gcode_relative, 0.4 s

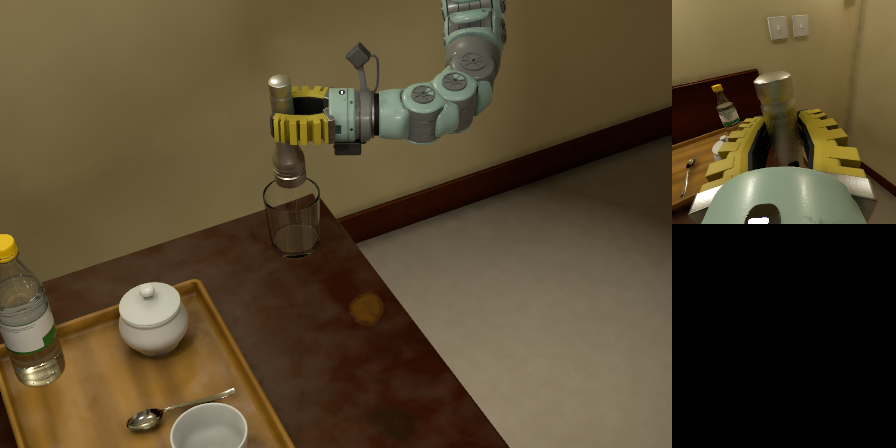R 408 229 219, 94 33 3, 33 -94 0, 26. Camera -119 1344 1046, 29 -71 -64, -94 -34 -5

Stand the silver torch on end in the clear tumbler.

G91 G1 X-3.7 Y3.9 Z-50.2 A1.1 B-0.6 C0.1 S0.4
